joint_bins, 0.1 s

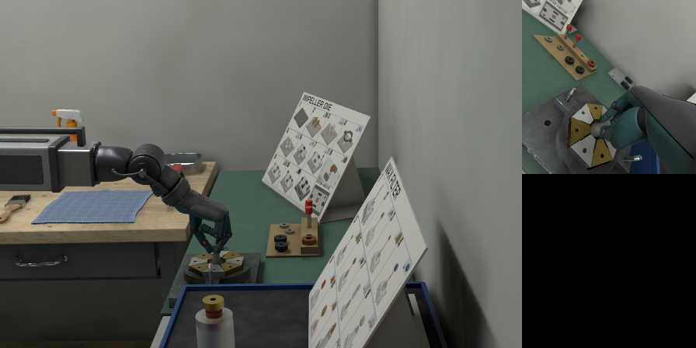R joints 36 88 47 8 -48 -12, 592 -351 986, 5 -3 -100, 89 -45 6, 1, tips 15 40 122, 24 57 122, 5 55 122, -8 28 65, -17 31 56. Torso joints 700. Base. Camera -108 -1662 1573, 51 81 -28, 84 -54 -4

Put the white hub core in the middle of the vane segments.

128 127 128 128 129 128 0 128 128 128 128 128 128 128 128 128 128 128 128 128 128 128 128 128 128 128
